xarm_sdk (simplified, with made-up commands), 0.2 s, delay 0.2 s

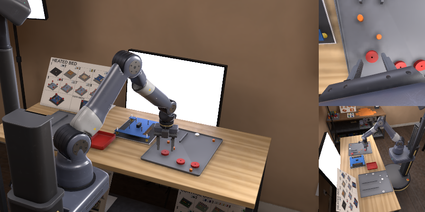R 504 -215 40, 0 0 -100, 24 -97 0, 56. Base. Camera -966 -744 976, 85 33 -42, 37 -93 3
arm.set_servo_cartesian([504.0, -215.0, 40.0, 179.9, 0.0, 14.0])
arm.set_gripper_position(437)
base.move(0.0, 0.0, 0.0)

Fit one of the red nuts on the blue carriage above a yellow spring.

arm.set_servo_cartesian([503.9, -216.0, 20.5, 179.9, 0.0, 14.0])
base.move(0.0, 0.1, 0.0)
